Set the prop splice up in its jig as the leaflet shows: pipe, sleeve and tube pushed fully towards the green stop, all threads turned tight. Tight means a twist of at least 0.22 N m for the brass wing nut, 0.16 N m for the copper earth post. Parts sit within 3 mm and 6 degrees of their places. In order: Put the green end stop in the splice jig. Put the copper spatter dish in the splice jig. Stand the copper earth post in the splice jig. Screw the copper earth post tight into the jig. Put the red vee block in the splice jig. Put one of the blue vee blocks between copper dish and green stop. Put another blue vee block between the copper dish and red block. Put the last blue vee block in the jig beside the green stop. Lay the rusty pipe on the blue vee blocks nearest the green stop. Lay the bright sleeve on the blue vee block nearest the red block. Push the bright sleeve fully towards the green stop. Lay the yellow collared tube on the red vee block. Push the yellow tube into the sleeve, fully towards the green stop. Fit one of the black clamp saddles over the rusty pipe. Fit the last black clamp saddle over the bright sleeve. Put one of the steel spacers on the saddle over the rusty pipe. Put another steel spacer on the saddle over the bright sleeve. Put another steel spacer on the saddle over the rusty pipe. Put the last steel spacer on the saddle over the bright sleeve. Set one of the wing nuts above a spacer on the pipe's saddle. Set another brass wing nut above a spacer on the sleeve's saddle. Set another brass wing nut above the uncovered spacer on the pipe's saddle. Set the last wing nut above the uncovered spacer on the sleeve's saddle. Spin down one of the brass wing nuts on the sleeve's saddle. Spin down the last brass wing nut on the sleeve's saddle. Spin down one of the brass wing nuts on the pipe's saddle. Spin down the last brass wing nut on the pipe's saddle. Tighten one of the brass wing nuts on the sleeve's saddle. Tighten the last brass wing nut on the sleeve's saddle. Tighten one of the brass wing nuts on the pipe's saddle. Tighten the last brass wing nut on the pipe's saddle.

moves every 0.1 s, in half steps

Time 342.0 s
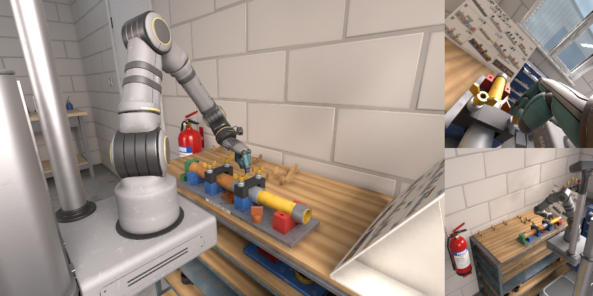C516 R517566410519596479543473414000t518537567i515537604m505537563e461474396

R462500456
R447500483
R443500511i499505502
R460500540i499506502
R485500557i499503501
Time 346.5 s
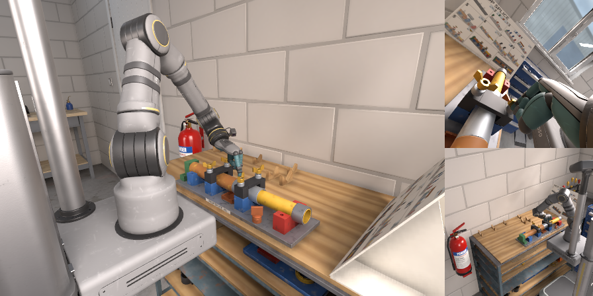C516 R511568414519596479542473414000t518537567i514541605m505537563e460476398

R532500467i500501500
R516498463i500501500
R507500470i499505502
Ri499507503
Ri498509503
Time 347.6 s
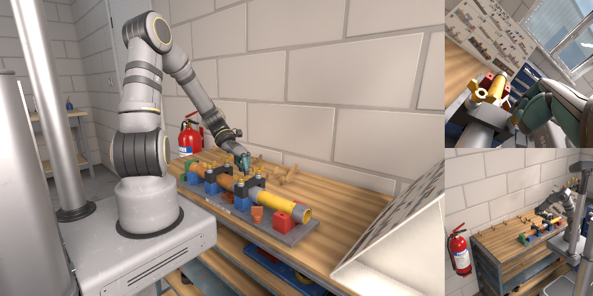C516 R517568410519596480543473414000t518536568i515535603m505537563e461475396

R525458525i497514504
R545454528
R568472533i500502500
R571502531i501494499e512528553
R551526522i501493498
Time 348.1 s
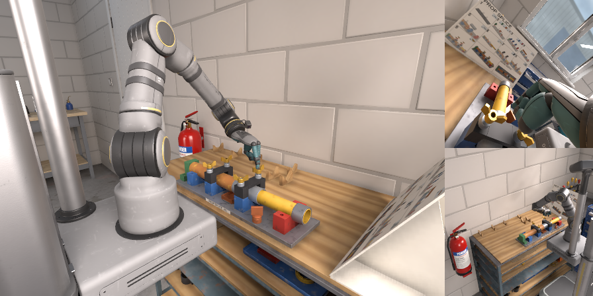C516 R526562416518596479542473414000t518537567i514545606m505537562e463477400

R525530511i501495499
R508522502
hold
hold
hold
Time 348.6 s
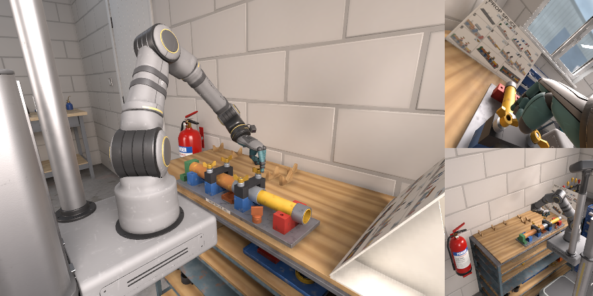C516 R529566418519596479543473414000t518537567i515539604m505537563e463480405

hold
R480500501
R460500506500498502500
R453500524
R464500542
R493500556
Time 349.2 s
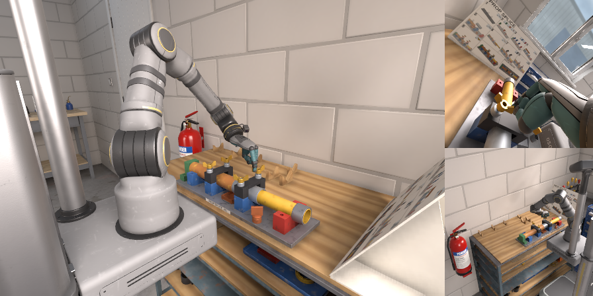C516 R523566421519596479544473414000t518537567i515541605m505537563e461479404

R519500557
R546500536
R560500511
R555500477
R540500452i499501500
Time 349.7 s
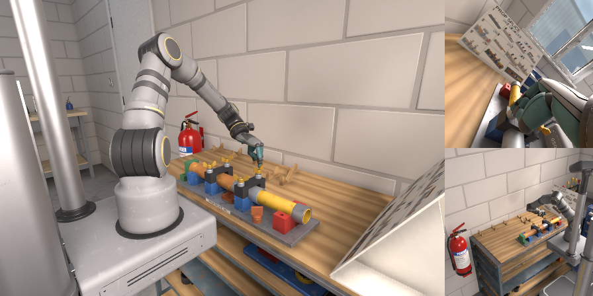C516 R530566427518596479543473414000t518537567i515538604m505537563e464484410

R509500440i499501500
R481500443i499501500
R456500464i499505502
R442500489i499506502
R449500522
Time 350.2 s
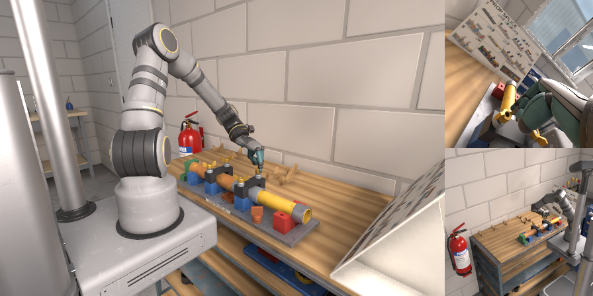C516 R526566418518596480544473414000t518537567i514540605m505537563e462479404

R464500546
R495500558
R523502555
R549502532
R560500507i500498499
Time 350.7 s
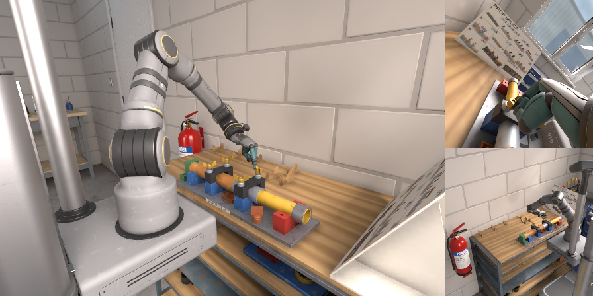C516 R525566427518596479543473414000t518537567i514542605m505537562e462483409

R555500475
R538500450
R505500440i499502500
R477500445i499505501
R453500468
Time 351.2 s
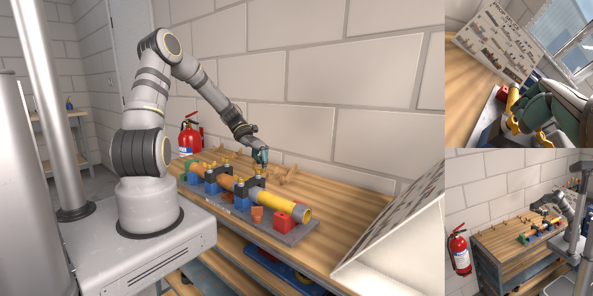C516 R530567420518596480544473414000t518537567i515537603m505537563e464481407

R442500493i499506502
R451500526i499504501
R468500549i499504501
R499500558
R527500553
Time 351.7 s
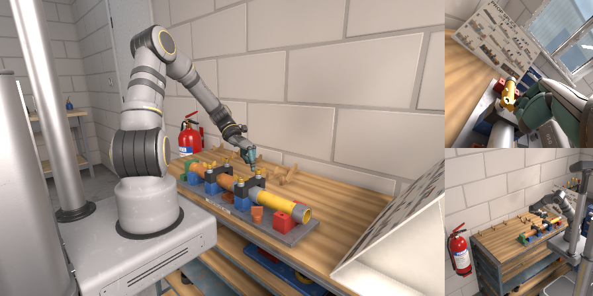C516 R522567424518596479544473414000t518537567i514543605m505537563e461481407

R551500528
R560500503i500500499
R553500471
R535500448
R501500440i499503500
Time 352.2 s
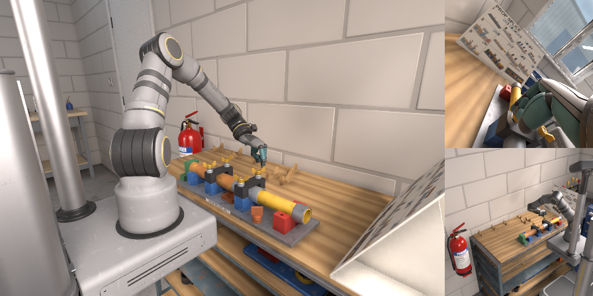C516 R531567424518596479544473414000t518537567i515538604m505537563e464483410

R473500447
R449500470
R442500497
R453500530
R472500551i499504501
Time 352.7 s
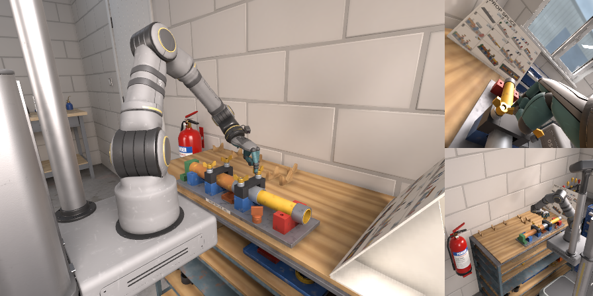C516 R524567419519596480544473414000t518537567i515539604m505537563e461479404

R503502558i499504501
R532502552
R553502525i499503500
R562502499
R550502466i499503500
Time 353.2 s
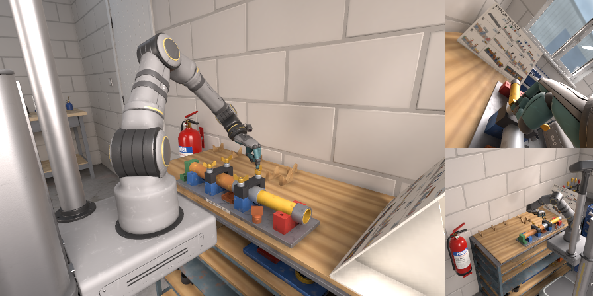C516 R528567428518596479544473414000t518537567i514540605m505537563e463484411

R529502447
R497502446i499505501
R474502455i499506501
R459500476i499506501
R456500496i499507501
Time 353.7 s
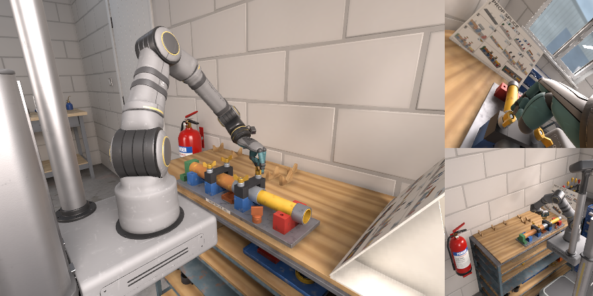C516 R528568419518596480544473414000t518537567i514540604m505537563e463480406

R461500514i499507501
R473500525i499506501
R483500523
hold
Ri499502500
